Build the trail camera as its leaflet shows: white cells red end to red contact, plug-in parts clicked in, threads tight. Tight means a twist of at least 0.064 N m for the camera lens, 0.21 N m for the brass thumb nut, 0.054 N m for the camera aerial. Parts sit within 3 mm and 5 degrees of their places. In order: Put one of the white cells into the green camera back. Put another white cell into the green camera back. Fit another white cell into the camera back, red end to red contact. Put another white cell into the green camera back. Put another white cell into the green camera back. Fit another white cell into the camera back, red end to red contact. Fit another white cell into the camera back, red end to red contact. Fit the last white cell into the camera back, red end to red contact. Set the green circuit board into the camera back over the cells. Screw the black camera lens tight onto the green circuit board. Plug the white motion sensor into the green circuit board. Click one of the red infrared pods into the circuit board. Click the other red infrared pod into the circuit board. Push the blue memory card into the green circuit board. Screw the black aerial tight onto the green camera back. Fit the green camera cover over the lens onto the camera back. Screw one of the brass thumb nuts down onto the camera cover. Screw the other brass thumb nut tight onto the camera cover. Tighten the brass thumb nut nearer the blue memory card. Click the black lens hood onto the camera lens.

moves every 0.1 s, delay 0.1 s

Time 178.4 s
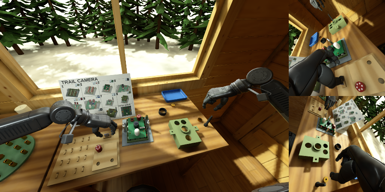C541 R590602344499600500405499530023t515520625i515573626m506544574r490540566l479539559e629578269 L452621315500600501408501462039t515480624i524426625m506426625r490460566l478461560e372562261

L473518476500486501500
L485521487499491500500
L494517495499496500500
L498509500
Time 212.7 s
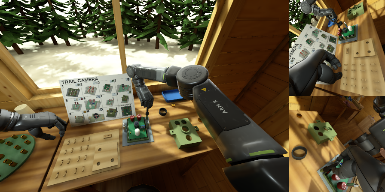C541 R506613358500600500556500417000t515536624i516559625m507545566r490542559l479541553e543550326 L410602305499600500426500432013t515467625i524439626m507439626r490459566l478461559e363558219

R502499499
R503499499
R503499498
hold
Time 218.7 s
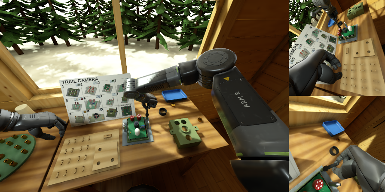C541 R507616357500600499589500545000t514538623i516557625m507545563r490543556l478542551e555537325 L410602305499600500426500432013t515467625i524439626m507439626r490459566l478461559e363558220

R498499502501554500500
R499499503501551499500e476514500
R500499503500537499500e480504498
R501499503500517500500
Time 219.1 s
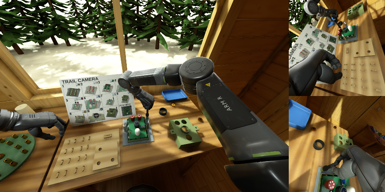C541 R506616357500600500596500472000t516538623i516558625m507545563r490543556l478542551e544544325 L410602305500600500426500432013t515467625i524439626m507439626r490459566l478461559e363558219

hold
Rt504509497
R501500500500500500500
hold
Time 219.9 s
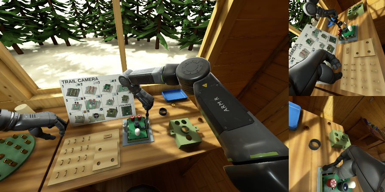C541 R506616357500600499593500463000t517539623i516557625m507545563r490543556l478542551e542544325 L410602305500600500426500432013t515467625i524439626m507439626r490459566l478461559e363558219

hold
hold
Rt501509497
R501499500500500500500
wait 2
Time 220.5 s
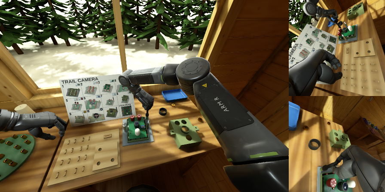C541 R506616357500600499593500462000t518539623i516557625m507545563r490543556l478542551e542544325 L410602305500600500426500432013t515467625i524439626m507439626r490459566l478461559e363558219

hold
R502499501501498500500t501506498i501492497
R503499503501495500500t500502499i500497499
R503499504500485500500t500499500i500501500
R503499504500472500500t501499500i500501500
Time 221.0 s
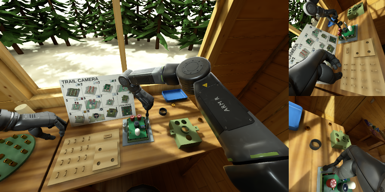C541 R506616357500600500595500468000t517538623i516559625m507545563r490543556l478542551e542544325 L410602305500600500426500432013t515467625i524439626m507439626r490459566l478461559e363558219

R503499504501458500500t501498500i500501500e512483498
R503499503501447500500t501498500i500500499e519478497
R502499501500443500500t501497500i500501499e531487499
R501499499500443500500t501497500
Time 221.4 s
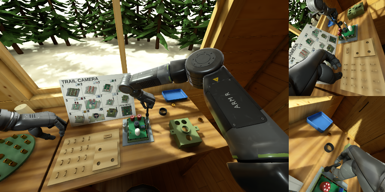C541 R507616358500600500595500532003t517535624i516561625m507545563r490543556l478542551e547537324 L410602305500600500426500432013t515467625i524439626m507439626r490459566l478461559e363558219

R501499499500443500500t500498500
R501498499500443500500t499498500i500501500m500499505r500499502l501498502e543490494
R501499499500443501500t498497501i500501501m500499504r500498506l501497503e547491491
R501499499500443501500i500501501m499499508r500499504l501499505
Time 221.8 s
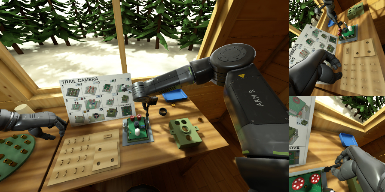C541 R506616358500600500539500592006t517532624i515563625m507544565r490542557l478540552e564534323 L410602305500600500426500432013t515467625i524439626m507439626r490459566l478461559e363558219

R501500499500442500500l500500504e549501487
R502499500500445500500t499499500m500501504r500500502l500499503
R502499500500454501500m500500502l501499503e531500488
R502499500500464501500m500500502r500500502l501500502
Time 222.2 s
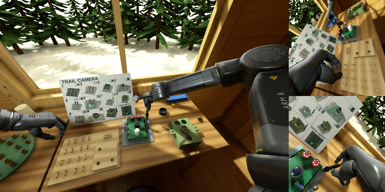C541 R506616358501600500459501591009t516530625i516564626m506544572r490541562l478539557e583533317 L410602305500600500426500432013t515467625i524439626m507439626r490459566l478461559e363558219

R501499501500468501500m500500502r500500502
R501500500500470500500r500500502l500501501
R501498501500472501500r500500502l500500501e507508499
R501498501500474501500e514526501
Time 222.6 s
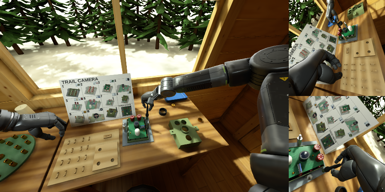C541 R506617358501600500422501563009t515529624i516564626m506543574r490541564l479539559e589532315 L410602305500600500426500432013t515467625i524439626m507439626r490459566l478461559e363558219

R501499501500474501500r500499501e518540502
R502500500500473500500r500499501e513544503 Le500499500
R502500500501468500500e506547504
R501500499501462500500e494549508
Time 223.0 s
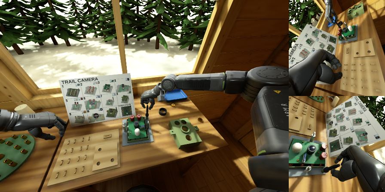C541 R506616358500600500404500529009t515529624i516564626m506543574r490540566l479539560e594546315 L410602305499600500426500432013t515467625i524439626m507439626r490459566l478461559e363558219

R501499499500457500500e482541511
R500499500500451500500
R500499500500445500500
R500499499500442500500
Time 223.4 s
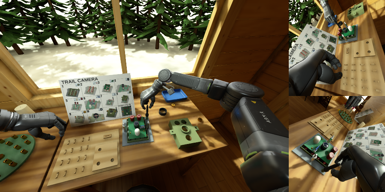C541 R506616358500600500407500464009t515529624i516564626m506543574r490540566l479539560e588562320 L410602305499600500426500432013t515467625i524439626m507439626r490459566l478461559e363558219

R500499499500442500500e441496516
R500499499501442500500
R501498500501442500500e440491507
R502498499501442499500
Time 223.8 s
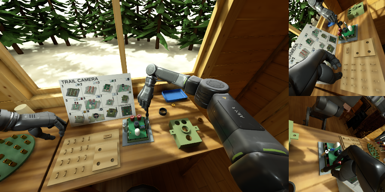C541 R506616358499600499466499406009t515529624i516564626m506543574r490540566l479539560e565563326 L410602305499600500426499432013t515467625i524439626m507439626r490459566l478461559e363558219

R502497500502442499500e454486500
R501498500502442499500e463478498
R502498501501447499500e474478497
R502498500501467499500
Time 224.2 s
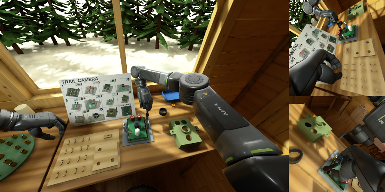C541 R506616358499600500547500412009t515529624i516564626m506543574r490540566l479539560e546558326 L410602305500600500426500432013t515467625i524439626m507439626r490459566l478461559e363558219

hold
hold
R502499500500500499500
hold
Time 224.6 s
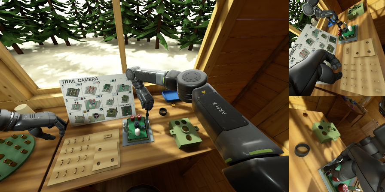C541 R506616358500600500563500422009t515529624i516564626m506543574r490540566l479539560e544555326 L410602305499600500426500432013t515467625i524439626m507439626r490459566l478461559e363558219

hold
R501499499500501500500t500504500i500496500
Rt499505500i500494500
Rt500505500i501494500
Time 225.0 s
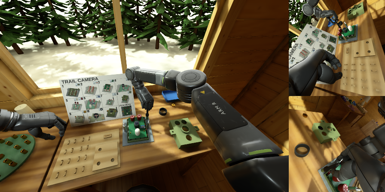C541 R507616358500600500562499422006t515531625i516562626m506543574r490540566l479539560e543555326 L410602305500600500426500432013t515467625i524439626m507439626r490459566l478461559e363558219

Rt500505500i501495500
Rt500505500i500499499
R501499500501503501500t500502499i500495498
R501500500501514501500t500506498i501490497m500500499r500500499l500500499
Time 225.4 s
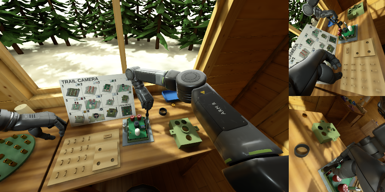C541 R506616358500600500562500421001t515535625i516560626m506544574r490540566l479539560e543555326 L410602305500600500426500432013t515467625i524439626m507439626r490459566l478461559e363558219

R501500499500528500500t501510496i502485495m500500497r500500497l501500497e506504500
R501499500500543500500t502511496i503484495
R501499500500553500500m500500497r500500497l501501497
R502499500500557501500i502486495m500500497r500500497l501500497e543503502
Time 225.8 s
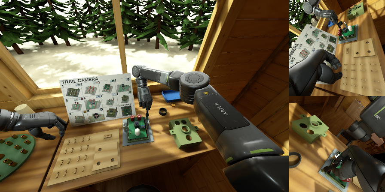C541 R506616358500600500518500402000t515536624i516558626m506544571r490540563l479539557e547557327 L410602305500600500426500432013t515467625i524439626m507439626r490459566l478461559e363558219

R502499500500557501500m500500497r500500497l500500498
R502499500500558500500t501512496m500500497r500500497l500500498e558496494
R501499500500558500500
R501499499501558500500m500500497r500501497l500501498e558491486
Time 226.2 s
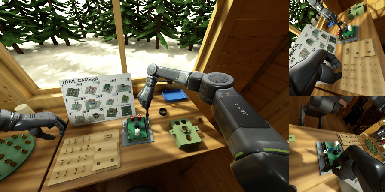C541 R506616358501600500439501421000t515535624i516557626m507544567r490540560l479539554e567557326 L410602305500600500426500432013t515467625i524439626m507439626r490459566l478461559e363558219

R501499499501557501500
R502499499501553501500t502512496m500500497l500501498e544483482
R501499499501549501500i502488496r499501499l500501499
R501499499501542501500e520474488
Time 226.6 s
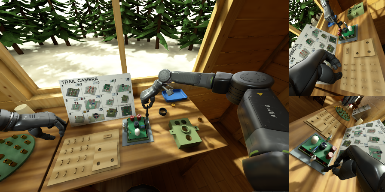C541 R506616358501600500401501489001t514535624i516557626m507544564r490541557l478540552e588552319 L410602305500600500426500432013t515467625i524439626m507439626r490459566l478461559e363558219

R501499498501534501500m500501499r500501499l500501499
R501499498500528501500
R500499499500527500500e492465495
R500499499500526500500t503513496r500501499
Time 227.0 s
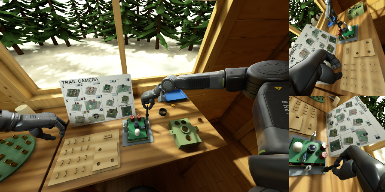C541 R506617359500600500407500538001t514535624i516557626m507545563r490542556l478542551e593542315 L410602305499600500426499432013t515467625i524439626m507439626r490459566l478461559e363558219

R501499498500526500500e487473497
R501500498499525500500e495493500
R500500498499524500500e501510503
R500500499500524500500e503519505
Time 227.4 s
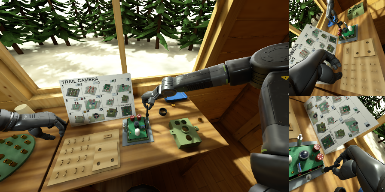C541 R506616358500600500427500568001t513535624i516557626m507545563r490543556l478542551e589531314 L410602305500600500426500432013t515467625i524439626m507439626r490459566l478461559e363558219

R500500499500530499500e502529508
R500499499500542499500t506512497e492528512
R501499499500553500500
R500500499500557500500
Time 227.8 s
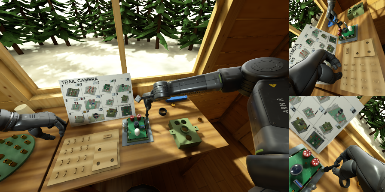C541 R506616358500600500470500595001t514535624i516557626m507545563r490543556l478542551e588541317 L410602305499600500426500432013t515467625i524439626m507439626r490459566l478461559e363558219

R499500499500558499500e451500516
R499500499500559499500
R499500499500558499500e448503511
R500500499499559499500t505513496e451505507
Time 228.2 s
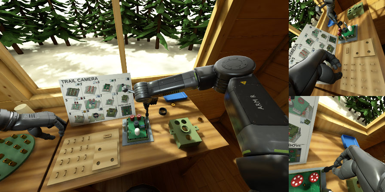C541 R506616358499600500542500591001t514535624i516557626m507545563r490543556l478542551e570542324 L410601305499600500426499432013t515467625i524439626m507439626r490459566l478461559e363558219

R500500499499559499500e455507504
R499500499499558500500e459508502
R499500499499556500500
R500500499499552500500e473508499
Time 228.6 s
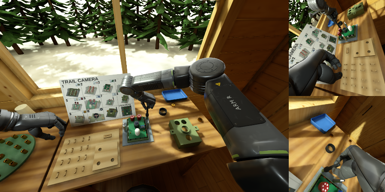C541 R507616358500600501598500519001t514536624i516558626m507545563r490543556l478542551e552544326 L410602305499600500426500432013t515467625i524439626m507439626r490459566l478461559e363558219

R500500499499547500500e475500497
R500499500499532500500e481496497
hold
R500500499499503501500
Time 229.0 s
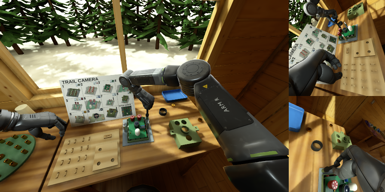C541 R507617358501600501594500465001t514536624i516558626m507545563r490543556l478542551e543546325 L410602305500600500426500432013t515467625i524439626m507439626r490459566l478461559e363558219

hold
hold
R501499500500500500500
hold
hold
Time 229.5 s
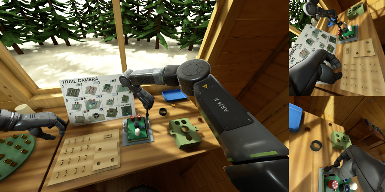C541 R507616358501600501593500464001t514536624i516558626m507545563r490543556l478542551e542545325 L410602305499600500426500432013t515467625i524439626m507439626r490459566l478461559e363558219

hold
Rt506511496
Rt503505498i501494498
R500500500498497501500t499500500i500501500
R500500500498486501500t500499500
R500500499499472501500t500498500i500501500
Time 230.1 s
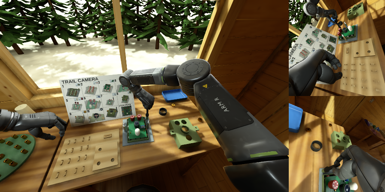C541 R507616359501600501594500465002t514535624i516559626m507545563r490543556l478542551e543545325 L410602305500600500426500432013t515467625i524439626m507439626r490459566l478461559e363558219

R501499498499457501500t501497500i500501499
R501499498499448500500t501496500i500502499e519478497
R501499499500444500500t501496500i500505499m500500503r500498503l500499501
R501498499500443500500i499504500m500498507r500498506l501498505
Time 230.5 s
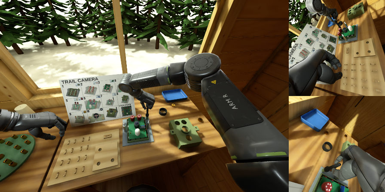C541 R507617358500600500598500522006t514532624i516561626m507545563r490543556l478542551e548539324 L410602305500600500426500432013t515467625i524439626m507439626r490459566l478461559e363558219

R502499499500442500500i499502500m500499504r500499505l500499504e537485495
R502499499500443500500m500498505r500500503l501499506
R501499498500443500500i500499500r500500502e546491491
R500499498500443501500m500499503r500500502l501499504e553502490
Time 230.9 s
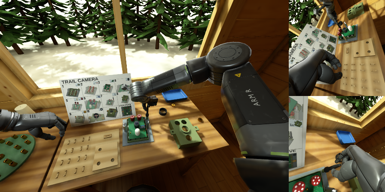C541 R507617359500600500548500588009t515530624i515565625m507543569r490541561l478540556e564533322 L410602305500600500426500432013t515467625i524439626m507439626r490459566l478461559e363558219

R501499499500443501500m499500502r500500502l500500502
R502499500500445500500r500500502l500500501
R502499501500453500500m500501502r500500502
R501499500500462501500
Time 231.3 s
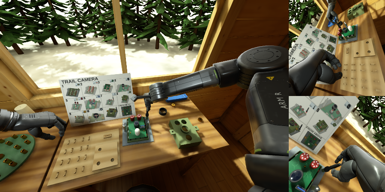C541 R506616358501600500467501594009t515530624i515565626m506542572r490541564l479539559e584534317 L410602305500600500426500432013t515467625i524439626m507439626r490459566l478461559e363558219

R501499500499467501500r500500501
R501499501500469501500m500501501
R500499502501471501500e509511499
R501499501501472501500e514529501
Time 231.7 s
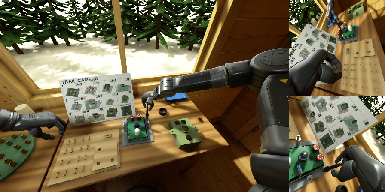C541 R506616358500600499424501565009t515530624i515565625m507543574r490541565l479539559e590534315 L410602305500600500426500432013t515467625i524439626m507439626r490459566l478461559e363558219

R501499500500472500500e514539503
R502500499500471500500e508541503
R502500499500465500500
R501499500500460500500
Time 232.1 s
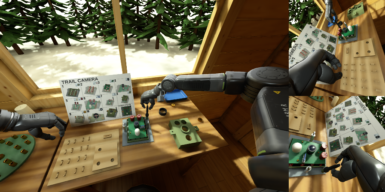C541 R506617358500600500405500530009t515530624i515565625m507543574r490541565l479539559e595549316 L410602305499600500426500432013t515467625i524439626m507439626r490459566l478461559e363558219

R500500500500455500500
R500500499500448500500
R500499499500444500500e453512518
R500499499500442500500
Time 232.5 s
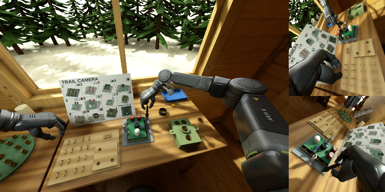C541 R506617358501600500406500466009t515530624i515565625m507543574r490541565l479539559e586559321 L410602305499600500426500432013t515467625i524439626m507439626r490459566l478461559e363558219

R501499499501441500500e441501514
R501500499501442500500
R501498499501442499500
R502499499501442499500e448494502
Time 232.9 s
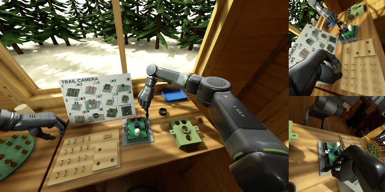C541 R506617358499600500464500407009t515530624i515565625m507543574r490541565l479539559e563561326 L410602305499600500426499432013t515467625i524439626m507439626r490459566l478461559e363558219

R502499500501442499500e457486498
R502498501501441499500e466481497
R502498501501455498500
R502498500501477499500
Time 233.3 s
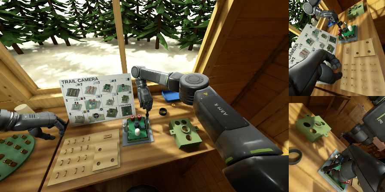C541 R506617358499600499545500411009t515530624i515565625m507543574r490541565l479539559e545557326 L410602305500600500426500432013t515467625i524439626m507439626r490459566l478461559e363558219

R502499500
hold
R502500500500500499500
hold
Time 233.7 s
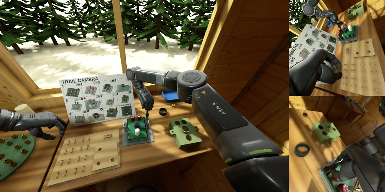C541 R506616358499600500562500422009t515530624i515565625m507543574r490541565l479539559e544555326 L410602305499600500426500432013t515467625i524439626m507439626r490459566l478461559e363558219

hold
Rt501504500i501495500
hold
R501499499501501501500i500494500
